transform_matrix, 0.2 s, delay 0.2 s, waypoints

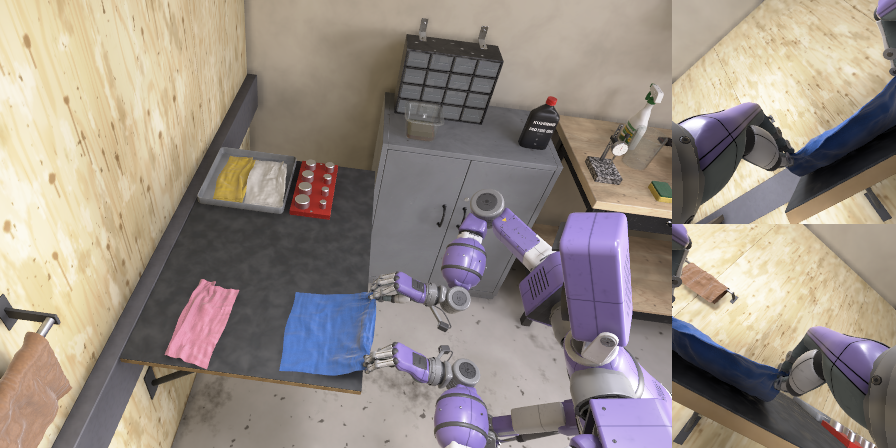R 570 -185 970, 86 0 -50, 50 0 86, 0, tips 15 38 125, 23 49 125, 4 48 126, -12 47 122. L 572 13 968, 86 0 -50, -50 0 -86, 0, tips 15 -38 125, 22 -50 125, 4 -50 126, -12 -47 122. Base. Camera 683 625 1980, 1 -73 -69, -99 -10 9
right matrix: 0.002 0.504 0.864 0.570 1.000 0.000 -0.002 -0.185 -0.001 0.864 -0.504 0.970; gripper: 0.000; thumb: 0.015 0.038 0.125; index: 0.023 0.049 0.125; middle: 0.004 0.048 0.126; ring: -0.012 0.047 0.122
left matrix: -0.001 -0.505 0.863 0.572 -1.000 0.003 0.001 0.013 -0.003 -0.863 -0.505 0.968; gripper: 0.000; thumb: 0.015 -0.038 0.125; index: 0.022 -0.050 0.125; middle: 0.004 -0.050 0.126; ring: -0.012 -0.047 0.122
base: 0.000 0.000 0.000

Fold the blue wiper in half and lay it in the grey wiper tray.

right matrix: 0.002 0.611 0.791 0.588 1.000 -0.002 -0.001 -0.186 0.001 0.791 -0.611 0.999; thumb: 0.016 0.055 0.119; index: 0.020 0.039 0.121; middle: 0.004 0.042 0.124
left matrix: -0.009 -0.611 0.792 0.589 -1.000 0.010 -0.004 0.012 -0.005 -0.792 -0.611 0.998; thumb: 0.017 -0.058 0.118; index: 0.020 -0.040 0.121; middle: 0.005 -0.044 0.123
base: 0.001 0.000 0.000
